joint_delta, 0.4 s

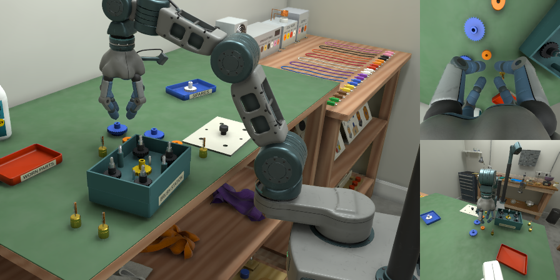R joints -4 6 21 58 0 99 -71, 634 -4 1164, 2 0 -100, 36 93 1, 33, tips 0 -26 157, 26 0 157, 0 26 158, -26 0 157. Torso joints 594. Base. Camera 151 1064 1653, 21 -87 -44, -97 -25 5

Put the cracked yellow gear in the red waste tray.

R414508411556500544709501t500500500i500500500m500500500r500500500 B500500500
